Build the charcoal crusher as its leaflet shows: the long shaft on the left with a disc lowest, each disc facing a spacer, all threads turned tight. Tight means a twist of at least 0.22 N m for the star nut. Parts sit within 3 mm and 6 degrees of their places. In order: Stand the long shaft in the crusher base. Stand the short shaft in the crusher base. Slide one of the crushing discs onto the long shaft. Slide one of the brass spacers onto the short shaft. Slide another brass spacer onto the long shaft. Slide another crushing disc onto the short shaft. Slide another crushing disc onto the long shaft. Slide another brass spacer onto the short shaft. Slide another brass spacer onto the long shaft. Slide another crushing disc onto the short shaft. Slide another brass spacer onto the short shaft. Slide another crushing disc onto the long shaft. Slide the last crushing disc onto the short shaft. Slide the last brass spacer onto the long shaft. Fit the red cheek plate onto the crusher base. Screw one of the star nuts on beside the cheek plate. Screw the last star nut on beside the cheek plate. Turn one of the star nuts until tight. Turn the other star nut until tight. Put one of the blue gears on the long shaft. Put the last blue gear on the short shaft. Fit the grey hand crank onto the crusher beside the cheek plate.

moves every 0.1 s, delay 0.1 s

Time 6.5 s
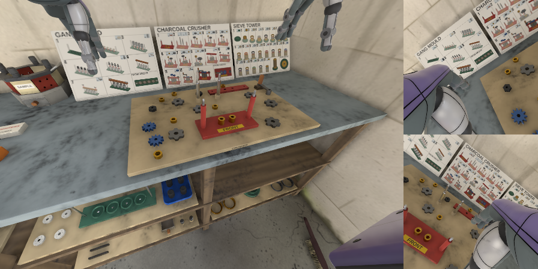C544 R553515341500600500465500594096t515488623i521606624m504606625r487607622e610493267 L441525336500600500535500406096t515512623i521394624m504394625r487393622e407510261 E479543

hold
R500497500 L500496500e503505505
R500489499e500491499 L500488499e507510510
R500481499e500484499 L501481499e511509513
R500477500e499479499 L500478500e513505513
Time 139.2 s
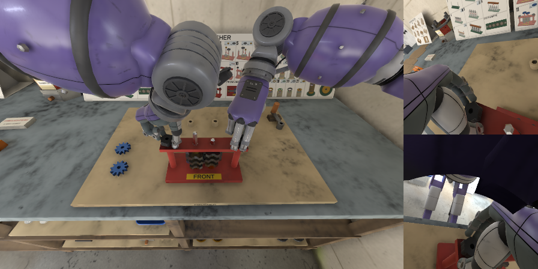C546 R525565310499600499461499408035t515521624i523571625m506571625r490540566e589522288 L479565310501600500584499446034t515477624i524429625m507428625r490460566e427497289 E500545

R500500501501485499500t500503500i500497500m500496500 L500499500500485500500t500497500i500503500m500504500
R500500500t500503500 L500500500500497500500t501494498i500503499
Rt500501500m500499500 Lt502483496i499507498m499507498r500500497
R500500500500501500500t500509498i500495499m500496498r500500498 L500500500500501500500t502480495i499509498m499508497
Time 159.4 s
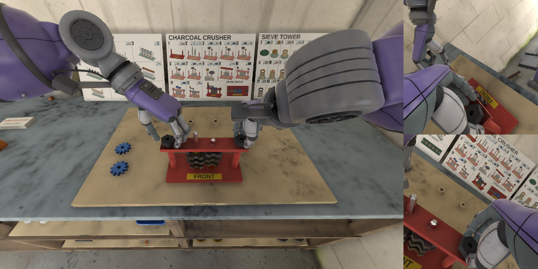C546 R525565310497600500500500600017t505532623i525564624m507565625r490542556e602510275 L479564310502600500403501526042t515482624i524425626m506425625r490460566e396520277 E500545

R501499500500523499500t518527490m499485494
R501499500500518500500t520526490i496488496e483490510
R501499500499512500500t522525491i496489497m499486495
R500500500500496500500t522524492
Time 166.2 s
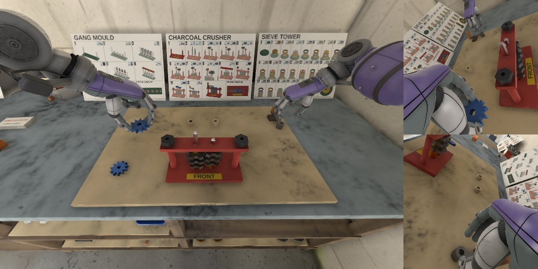C546 R579581355501600500401501517034t515523624i524571625m506572625r490540566e597531283 L461560320500600500420500440035t514478624i524428625m507427625r490457556e383519259 E500545

L543484487499482499500e519478522
L543484487499482499500e525475525
L543484488500482499500t503479494r500499500e531472526
L542487488500482499500e536472526
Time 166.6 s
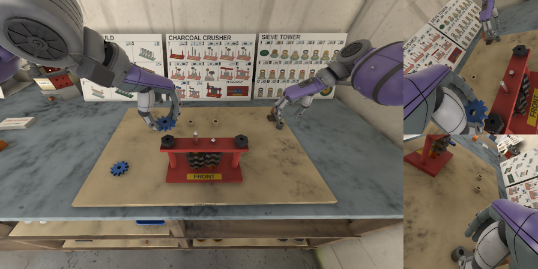C546 R579582356501600500401501517034t515523624i524571625m506572625r490540566e597532283 L480554315501600500439500421035t514478624i524428625m507427625r490457556e392509269 E500545

L541491488500483499500e540473525
L530500491500487499500
L518509494499492499500
L507508498499496499500
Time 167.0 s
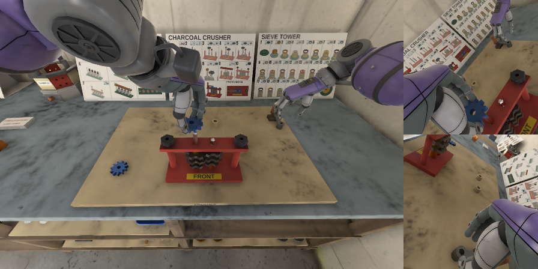C546 R579582355501600500401501517034t515523624i524571625m506572625r490540566e597532283 L495552310501600500458501409035t515477624i524427625m507427625r490457556e407499279 E500545

hold
hold
hold
L500504500500500501500
L500508500
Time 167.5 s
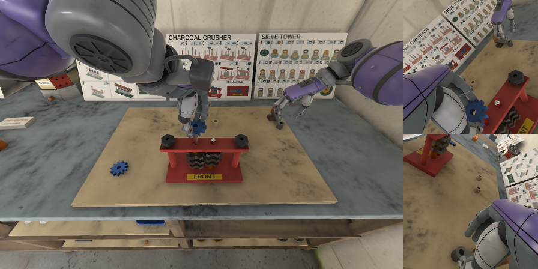C546 R579581356501600500401501517034t515523624i524571625m506572625r490540566e597532283 L496553310502600500459500409035t515477624i524427625m507427625r490457556e409499281 E500545

L500510500
L499512500
L499513500
L500512500
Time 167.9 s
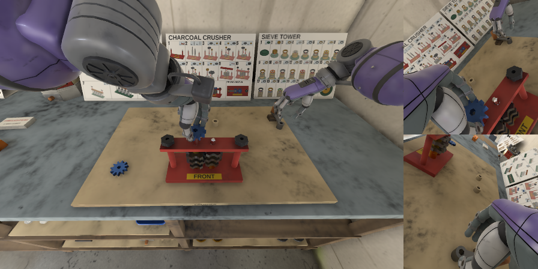C546 R579581355501600500401501517034t515523624i524571625m506572625r490540566e597532283 L496557310501600500460500409035t515477624i524427625m507427625r490457556e410501282 E500545

L500512499
L500512500
L500511500
L500510500e502502502
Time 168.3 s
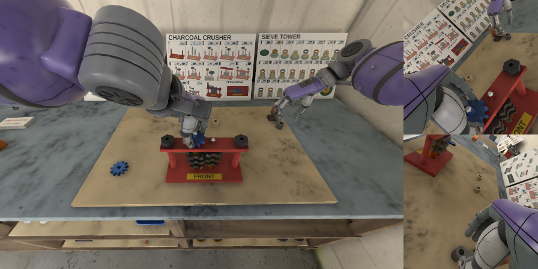C546 R579581355501600500401501517034t515523624i524571625m506572625r490540566e597532283 L496563310501600500459500409035t515477624i524427625m507427625r490457556e410504283 E500545

L500505500
L500501500
hold
hold
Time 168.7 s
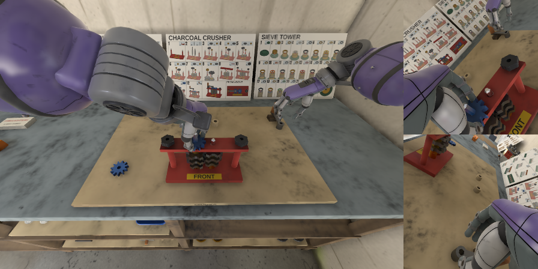C546 R579582356501600500401501517034t515523624i524571625m506572625r490540566e597532283 L496566310501600500459500409035t515477624i524427625m507427625r490457556e410505284 E500545

Lt501484497i500508499m499508498
L500499500t500495499i500503499m500503499
Lt500501500i500499500m500499500
Lt500501500
Lt500501500i500498500m500498500
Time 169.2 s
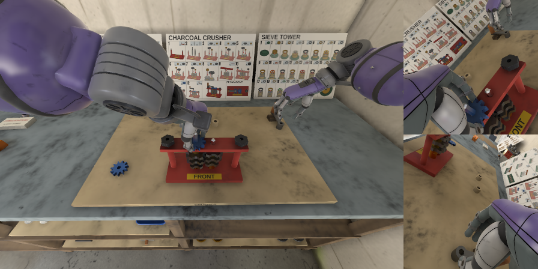C546 R579582356501600500401501517034t515523624i524571625m506572625r490540566e597532283 L496566310501600500459500409038t515480624i524426625m507426625r490457556e410505284 E500545

L500497500t500502500i500498500m500498500
L500487500t500505500i500495500m500495500r500501502
L498475500500501501500i500497500m500497500r500502504
L488468500500506501500t500504500i500497500m499497500r500501505
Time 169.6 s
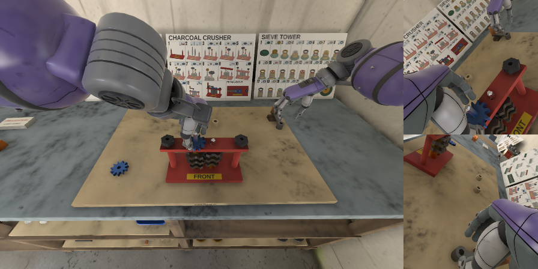C546 R579582356501600500401501517034t515523624i524571625m506572625r490540566e597532283 L496562310501600500459500409045t515483624i524422625m507422625r490457557e410503283 E500545

L476469499500511500500r500501505
L462482499500513500500r500501505
L453498499500514500500r500501504e455521462
L451509499500514500500r500501503e458527460
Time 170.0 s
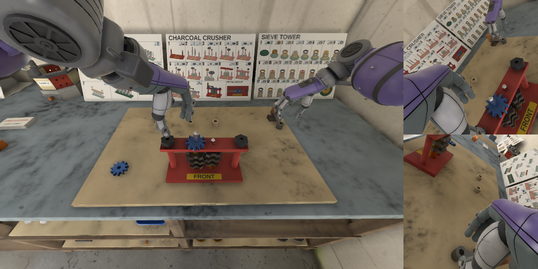C546 R579582356501600500401501517034t515523624i524571625m506572625r490540566e597532283 L483552310500600500445500416050t514485624i524421625m506420625r490459563e398503274 E500545

L451511499500514500500e464528459
L451512499500514501500e471526460
L450513499500515501500
L451515499500515501500
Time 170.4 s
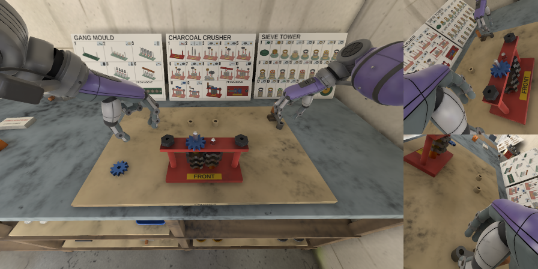C546 R579581356501600500401501517034t515523624i524571625m506572625r490540566e597532283 L462556309501600500429500430050t515486624i524421625m506420625r490460566e382515256 E500545

L453518500500514501500
L459526500500515501500
L465535500500515501500
L476541500500514501500
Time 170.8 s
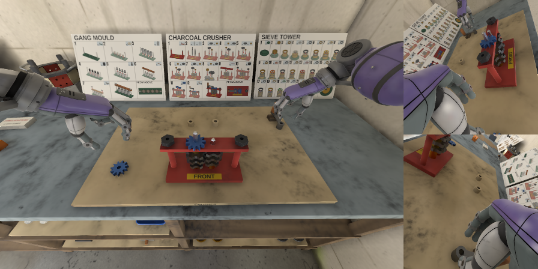C546 R579582356501600500401501517034t515523624i524571625m506572625r490540566e597532283 L443566309501600500415500447050t515486624i524421625m506420625r490460566e376525242 E500545

L485543500501514501500
L493536500501511500500
L497527500500508500500
L499514500
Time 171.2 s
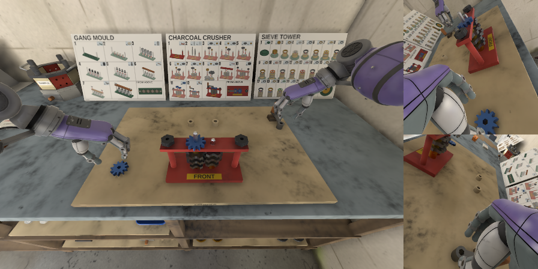C546 R579582356501600500401501517034t515523624i524571625m506572625r490540566e597532283 L437583309501600500407501463050t515486624i524421625m506420625r490460566e375529240 E500545

hold
hold
hold
L500508500
L500516501501501500500
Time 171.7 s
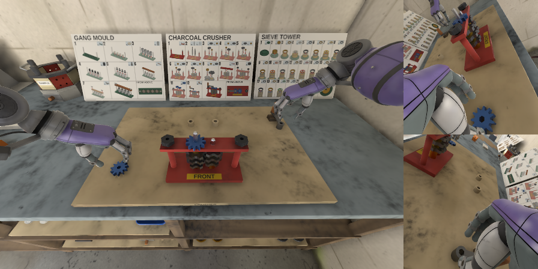C546 R579582356501600500401501517034t515523624i524571625m506572625r490540566e597532283 L436585309500600500406500465050t515486624i524421625m506420625r490460566e375529241 E500545

L500518501
L500516500t500497500i500502500m500502500
L500513500t500492500i500508500m500508500e500498504
L500509500t500488500i500512500m500511500
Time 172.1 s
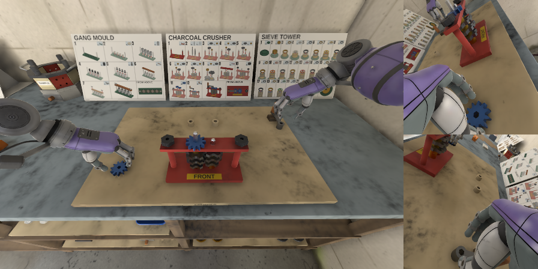C546 R579582356501600500401501517034t515523624i524571625m506572625r490540566e597532283 L436592309500600501406500466049t515485624i524421625m506421625r490460566e375531242 E500545

Lt501498500i500501500m500501500
Lt501492498i499501499m500501499r500500499
Lt502482496i499505499m500505498r500500497
L500501500t502479495i499509498m499509497
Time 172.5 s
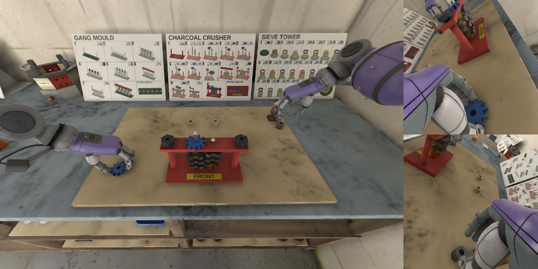C546 R579582356501600500401501517034t515523624i524571625m506572625r490540566e597532283 L436594309500600501406500466039t515480624i524426625m506426625r490460565e376530242 E500545

Li499510498r500500497
L500499500t501480495i499513498m499512497r500500497
L500492500i500512498
L500484500r500500497
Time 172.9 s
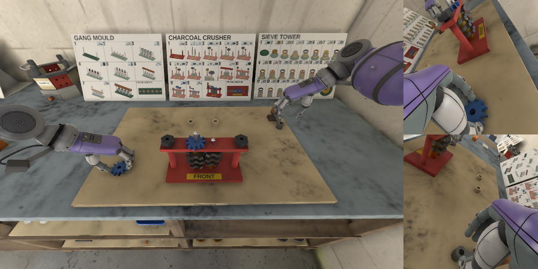C546 R579582356501600500401501517034t515523624i524571625m506572625r490540566e597532283 L436594309500600501406500466035t515477624i523427625m506427624r490460561e376530242 E500545

L500481500m500510497r500499497
L500483500
L500489500
Lr500499498
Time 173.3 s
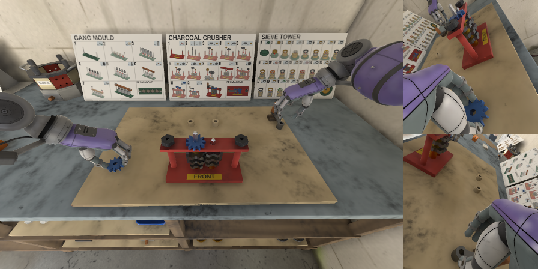C546 R579582356501600500401501517034t515523624i524571625m506572625r490540566e597532283 L436587309500600501406501466035t515478624i524428625m507427625r490459558e375529241 E500545

hold
hold
L501488500499506500500
L502474500499512500500
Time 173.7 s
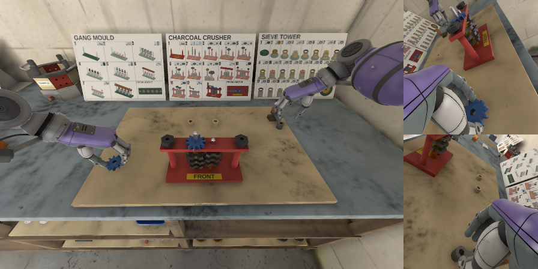C546 R579582356501600500401501517034t515523624i524571625m506572625r490540566e597532283 L436586309500600500406500466035t515478624i524428625m507427625r490458556e375529241 E500545

L506461501500516500500
L511456501500519500500
L520457501500521500500
L528460501499522500500e515482534
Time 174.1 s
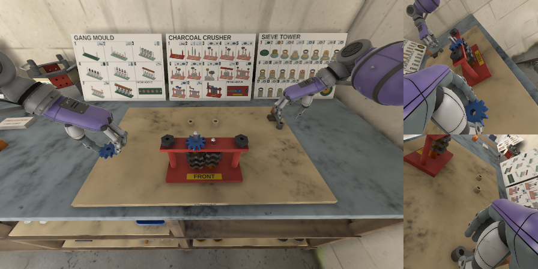C546 R579581356501600500401501517034t515523624i524571625m506572625r490540566e597532283 L440569309500600500400501492035t514478624i524428625m507427625r490458556e377526247 E500545

L536470501499522500500e519481537
L543479501500521500500e524482540
L547486501500521500500e527486540
L549488501500522500500e532487541
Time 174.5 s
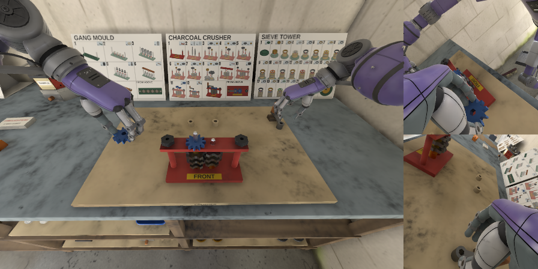C546 R579582356501600500401501517034t515523624i524571625m506572625r490540566e597532283 L457557310500600500403500525035t514478624i524428625m507427625r490458556e385518262 E500545

L548490501499521500500e537488540
L548490501499521500500e541489538
L548489501500521500500e544493536
L548489501500521499500e547493532
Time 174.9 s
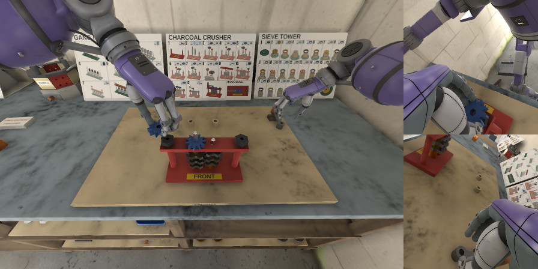C546 R579581355501600500401501517034t515523624i524571625m506572625r490540566e597532283 L478552310499600499417500555035t514478624i524428625m507427625r490458556e401512280 E500545

L548492501500521499500e551494529
L547496501500521500500e555496526
L543507501500521500500e552502521
L536519501500520500500t503479495i499510498r500499500
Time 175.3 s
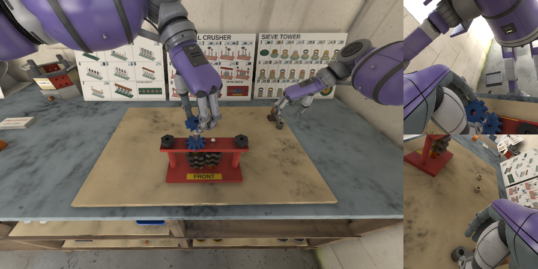C546 R579582356501600500401501517034t515523624i524571625m506572625r490540566e597532283 L499550310499600498439501579035t514478624i524428625m507427625r490458556e424510293 E500545

L522524500500515500500
L508522500500510500500
L501512500
L500503500
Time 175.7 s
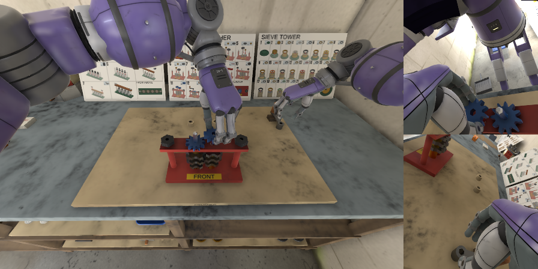C546 R579582356501600500401501517034t515523624i524571625m506572625r490540566e597532283 L507560310499600498457501590035t515477624i523428625m507427625r490457556e438515298 E500545

L500500500501500500500
hold
R500501501 Lt502476493i499512497m498511496
R498509503500499500500 L499502500501501499500t502474492i499513497m498512496
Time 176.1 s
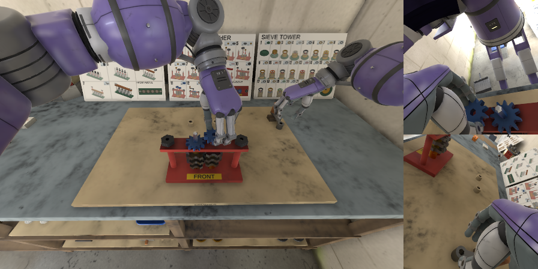C546 R579582356501600500401501517034t515523624i524571625m506572625r490540566e597532283 L507560311499600499457501590035t515477624i523428625m507427625r490457556e438516298 E500545

R497517504500498501500 L499505500502502499500
R498521503 L499507500
R500521502t500501500i500498500m500497500 L499507500t502474492
R500516501t500507500i500492500m500492500 L500506500
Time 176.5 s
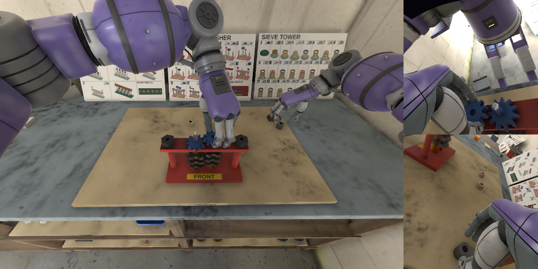C546 R579589357500600499401500515033t515523624i524571625m506572625r490540566e594535285 L507562311500600501459499591034t515477624i523428625m506427625r490457556e438517298 E500545

R500511500t500510500i500489500m500488500 L500505500e500500500
Rt500510500i500490500m500493500 L500506500e500500500
Rt500499501i500495500m500498500 L500506500e500501500
Rt501504499i499498499m500497499r500500499 L500504500
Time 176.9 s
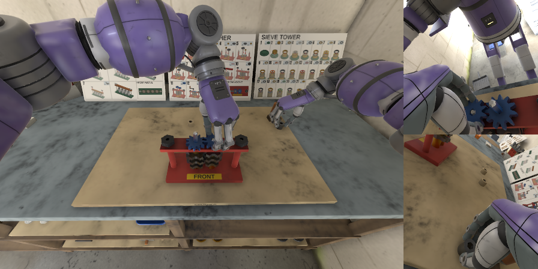C546 R578593357500600500401500515019t515529625i524562626m506563626r490540566e593537286 L507565311500600501459499591034t515477624i523428625m506427625r490457556e438518299 E500545

Rt502516495i499494497m500492496r500500497
Rt503527490i498490496m499488495
R500499500t503527489i498488495m499487494r500500497 L500500500
R500489500t503527489i498486495m499486494r500500497e502491499
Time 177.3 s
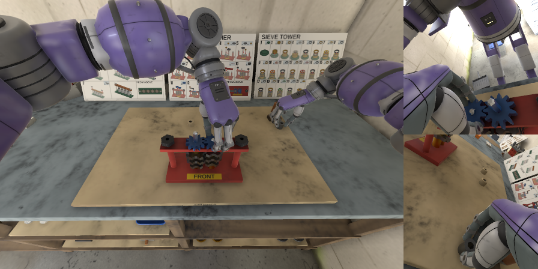C546 R578593357500600500401500515016t515531624i524562625m506562625r490540564e593537286 L507565311500600501459499591034t515477624i523428625m506427625r490457556e437518299 E500545

R500478500t503526490
R501474500r500500497
R500476500m499485493r500501497
R499485500
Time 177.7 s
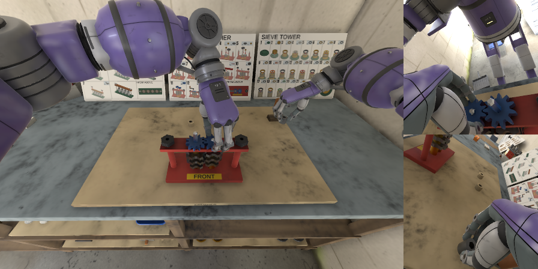C546 R579584357500600500401500515015t516532624i525561625m506562626r490540560e594533286 L507566311500600501459499591034t515477624i523428625m506427625r490457556e437518299 E500545

R500495500r500501497 Lt501474492i500513497
hold
hold
R490492495501494500500t502525490r500501499 Lt501480495i500510498m500509498
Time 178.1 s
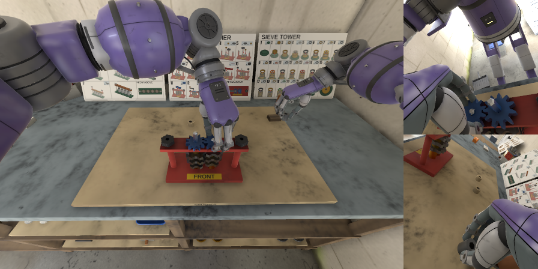C546 R579582357500600499401500515015t516531624i525561625m505562626r490541557e594532285 L507566311500600501459499591034t514477624i523428625m506427625r490457556e437518299 E500545

R480484488502488500500 L500499500t500493499i500503500m500503500
R470480482503483500500 Lt500501500i500499500m499500500
R462480478503480501500e509490492 Li500499500m499499500
R458481476503478501500e505490495 Lt501501500i500498500m500498500
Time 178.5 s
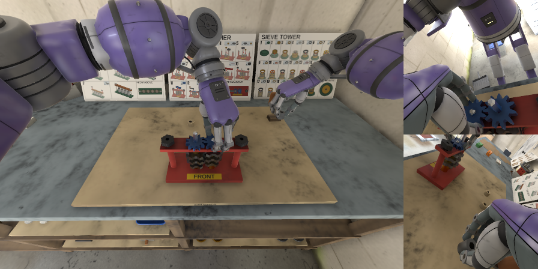C546 R569576351500600503400500496015t516531624i525561625m505562626r490542556e597529283 L507565311500600501459499591038t514479624i523426625m506426625r490457556e437518299 E500545

R457482475502477501500e500493499 L500498500t500502500i500498500m500498500
R457482475502477502500e496494503 L499488500500497500500t500506500i500495500m500495500r500501502
R457482475502478502500e494493504 L496477500500493501500t500506500i500495500m500495500r500501505
R457481475502478502500e491492506 L484472500499484502500i500498500m500497500r500501505
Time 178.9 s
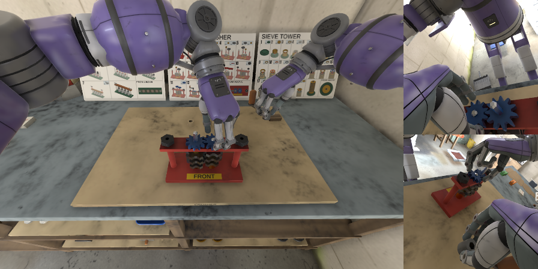C546 R550568341497600506407499463015t516531624i525561625m505562626r490542556e597526282 L507562311500600501456499590046t514483624i523423625m506422625r490458557e437517298 E500545

R458483475502478502500e488494509 L470475499498475502500t501501500m500501500r500501506
R457483476502477503500e486495509 L459481500498471502500m500501500r500501505
R458482475501477503500e481494513 L454488500497470502500r500501504
R459482476501478503500t500525490r500501500e479492513 L454493500497471502500
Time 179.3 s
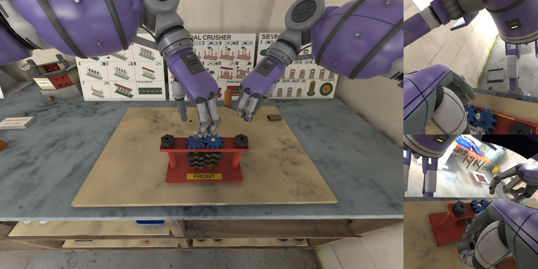C546 R531560330492599507425499433015t516531624i525561625m505562626r490542556e593523286 L493552311497600497426499567049t515485624i523421625m506421625r490459564e422510292 E500545

R459483476501479502500 L454495500497471502500e452500468
R459482476501479503500 L453496500496471501500e455499464
R458484477501478503500 L452497500496471500500e459501462
R458487476500478503500 L452497500496471501500
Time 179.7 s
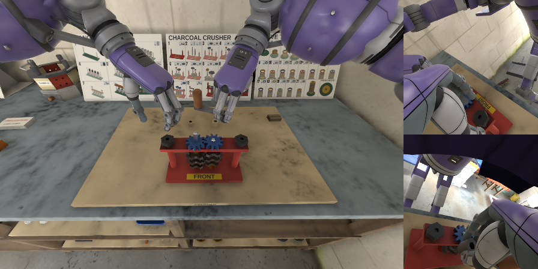C546 R513553319486599505451498413015t515531624i524561625m505562626r490543556e582518292 L472550310497600491404500528049t515485624i523421625m506421625r490459566e400510278 E500545

R460490478500479503500 L453495501497471501500
R471500483500484503500 L454496500497471500500
R483508490500490502500 L456496500497473500500
R493508496500495501500 L466497500497479500500
